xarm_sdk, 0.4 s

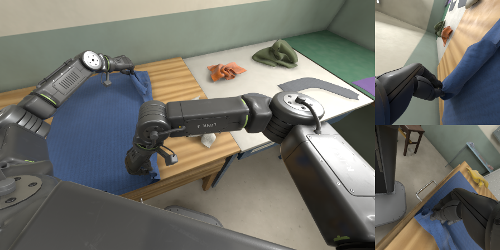R 233 172 203, 12 -14 -98, -65 73 -19, 0, tips 13 33 106, 18 45 106, 7 46 107, -11 39 102, -24 40 92. L 646 434 216, 50 16 -85, -66 71 -25, 0, tips 12 -32 105, 18 -41 105, 3 -40 106, -10 -39 103, -23 -40 92. Base. Head 14 54. Camera 124 21 640, 56 14 -82, 25 -97 0
right.set_servo_cartesian([233.4, 171.5, 203.2, -169.2, -0.1, -138.3])
right.set_gripper_position(0)
right.move_thumb(13.5, 33.3, 106.1)
right.move_index(18.3, 44.8, 106.3)
right.move_middle(7.3, 45.6, 107.1)
right.move_ring(-10.8, 38.7, 102.1)
right.move_little(-23.5, 39.7, 91.9)
left.set_servo_cartesian([646.5, 434.2, 215.7, -163.5, 27.1, -129.5])
left.set_gripper_position(0)
left.move_thumb(12.3, -31.6, 105.3)
left.move_index(18.5, -41.5, 105.3)
left.move_middle(3.1, -39.8, 106.4)
left.move_ring(-10.3, -38.6, 102.6)
left.move_little(-22.8, -39.9, 91.7)
base.move(0.0, 0.0, 0.0)
head.move(14.4, 54.5)

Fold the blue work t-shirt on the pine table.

right.set_servo_cartesian([231.1, 175.0, 204.4, -168.0, 0.2, -138.3])
right.move_thumb(18.1, 74.5, 83.4)
right.move_index(15.4, 22.9, 95.3)
right.move_middle(4.3, 33.0, 100.0)
right.move_ring(-10.8, 39.4, 102.0)
right.move_little(-23.4, 40.4, 91.9)
left.set_servo_cartesian([635.1, 455.2, 215.2, -162.0, 26.9, -130.0])
left.move_thumb(17.6, -67.8, 84.9)
left.move_index(14.9, -21.6, 95.0)
left.move_middle(4.4, -29.5, 100.5)
left.move_ring(-10.3, -38.9, 102.5)
left.move_little(-23.2, -40.2, 91.7)
base.move(0.1, 0.0, 0.0)
